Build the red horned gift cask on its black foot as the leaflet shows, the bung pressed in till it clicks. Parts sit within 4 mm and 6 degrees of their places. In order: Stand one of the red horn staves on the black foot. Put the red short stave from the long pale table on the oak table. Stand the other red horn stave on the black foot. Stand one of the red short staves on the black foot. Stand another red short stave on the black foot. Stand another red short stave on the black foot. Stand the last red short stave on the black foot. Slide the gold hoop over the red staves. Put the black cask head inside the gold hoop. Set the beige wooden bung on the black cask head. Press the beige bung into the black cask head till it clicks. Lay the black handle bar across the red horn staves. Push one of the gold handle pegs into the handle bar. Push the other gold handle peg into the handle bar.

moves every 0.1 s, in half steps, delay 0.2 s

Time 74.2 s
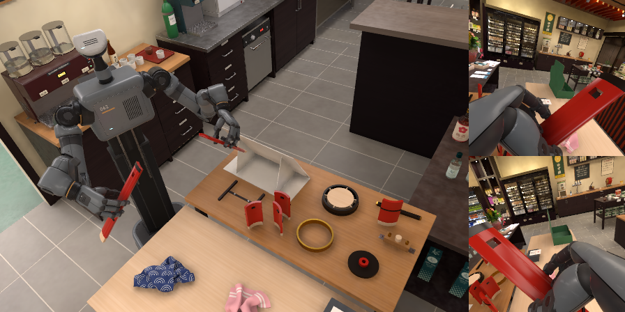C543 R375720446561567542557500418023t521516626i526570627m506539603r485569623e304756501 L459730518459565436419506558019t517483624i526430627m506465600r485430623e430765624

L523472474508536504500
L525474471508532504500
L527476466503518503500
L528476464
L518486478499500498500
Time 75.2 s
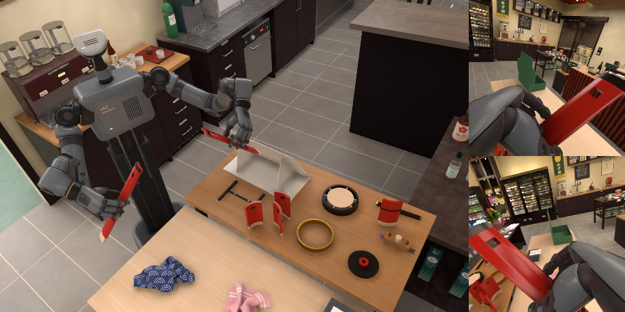C543 R375721446561567542557500418023t521516626i526570627m506539603r485569623e304756501 L468720507439567458443500582019t517483624i526430627m506465600r485430623e445746606

B498500512
B497500521
L502498506 B495500530
R504498505 B494500539
B493500546
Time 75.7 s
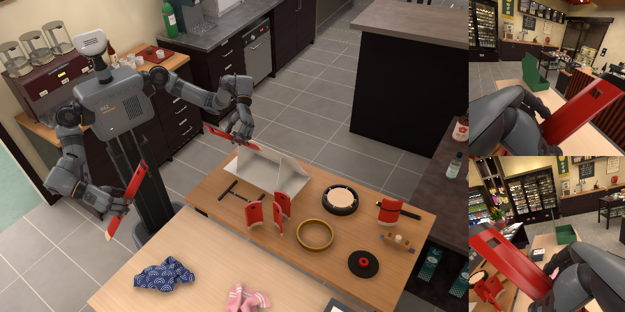C543 R381721449559567545560500420023t521516626i526570627m506539603r485569623e306756501 L471720513441567455440500580019t517483624i526430627m506465600r485430623e445746611

L501500504 B491500552
R501498502 B490499558
L497498505 B489499564
B488499569
B488499572
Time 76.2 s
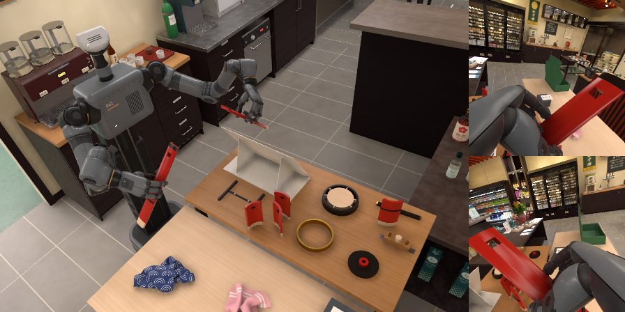C543 R408721466549567556575500434023t521516626i526570627m506540603r485569623e323755503 L483720547451567445425500567019t517483624i526430627m506465600r485430623e439746635

B488499576
R501500502 B487499579
L500498500500498500500 B486499581
B486499581
L496498501500500500500 B486499581
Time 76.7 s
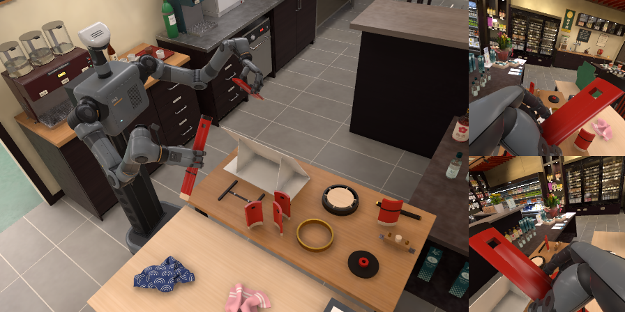C543 R436721496533567566589500455023t521516626i526570627m506540603r485569623e347755511 L488720594466567434411500545019t517483624i526430627m506465600r485430623e421746671

B487499580
B487499578
B488499575
B488499571
B489499566
